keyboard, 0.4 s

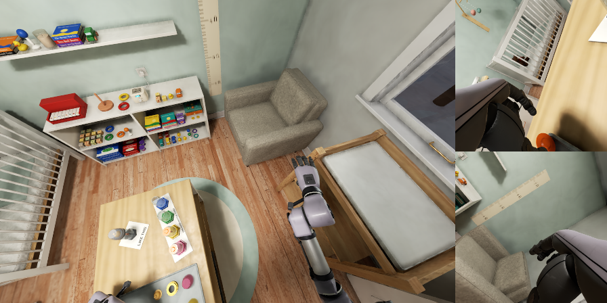R 315 637 248, 29 82 49, -19 -45 87, 96, tips 15 -12 123, 26 105 124, 5 106 125, -16 106 122, -40 102 103. L -546 933 -258, -15 94 -31, 96 7 -25, 31, tips 15 -15 124, 23 -78 126, 5 -44 74, -11 -40 66, -27 -38 59. Base. Camera 1800, 0 87 49, 100 0 0

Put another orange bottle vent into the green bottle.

L> a11 f20 s17 k1 q5 j1
